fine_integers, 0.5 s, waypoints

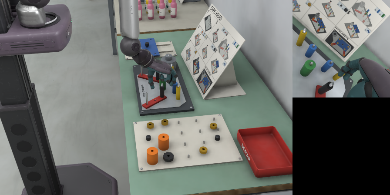R 490 -19 93, 4 2 -100, 98 17 4, 62, tips 15 8 124, 24 85 126, 6 85 125, -10 41 61, -22 41 55. Base. Camera 330 -1174 845, 7 82 -57, 99 -11 -3
48959,-1858,9298,20068,23900,650,6179,1454,843,12402,2377,8523,12558,648,8519,12503,-981,4097,6076,-2217,4057,5518,0,0,0

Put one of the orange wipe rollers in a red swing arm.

44398,-21122,10511,26059,17501,309,6421,1461,713,12383,2386,8627,12551,645,8667,12501,-974,4038,6536,-2133,3902,5938,-15,-1,0
